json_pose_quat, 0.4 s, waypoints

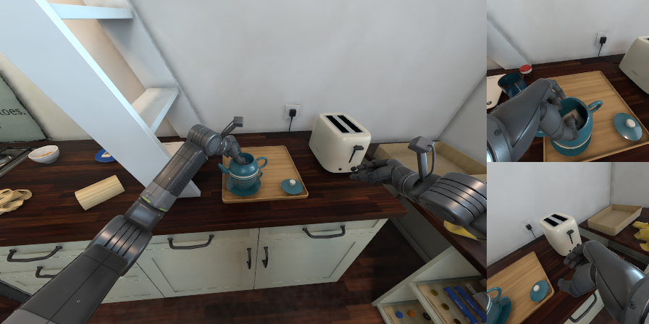R 457 -374 203, 62 48 -62, 61 -79 0, 32, tips 15 23 124, 21 71 126, 4 70 125, -13 71 121, -28 73 109. L 631 -45 148, 6 -57 -82, -99 -11 0, 26, tips 16 -19 106, 16 -76 107, 6 -43 74, -10 -40 66, -22 -39 59. Base. Head -4 38. Camera 79 -9 561, 78 -5 -62, -7 -100 0
{"right": {"position": [0.457, -0.374, 0.203], "rotation": [0.143, -0.851, -0.291, -0.414], "gripper": 0.032, "thumb": [0.015, 0.023, 0.124], "index": [0.021, 0.071, 0.126], "middle": [0.004, 0.070, 0.125], "ring": [-0.013, 0.071, 0.121], "little": [-0.028, 0.073, 0.109]}, "left": {"position": [0.631, -0.045, 0.148], "rotation": [0.200, 0.710, -0.637, 0.224], "gripper": 0.026, "thumb": [0.016, -0.019, 0.106], "index": [0.016, -0.076, 0.107], "middle": [0.006, -0.043, 0.074], "ring": [-0.010, -0.040, 0.066], "little": [-0.022, -0.039, 0.059]}, "base": [0.000, 0.000, 0.000], "head": [-0.070, 0.664]}

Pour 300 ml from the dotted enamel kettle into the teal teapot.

{"right": {"gripper": 0.033, "thumb": [0.015, 0.024, 0.124], "index": [0.021, 0.071, 0.125], "ring": [-0.013, 0.072, 0.122]}, "left": {"position": [0.610, -0.012, 0.189], "rotation": [0.203, 0.711, -0.632, 0.233], "gripper": 0.025, "index": [0.016, -0.076, 0.108], "ring": [-0.010, -0.040, 0.065], "little": [-0.021, -0.039, 0.059]}}
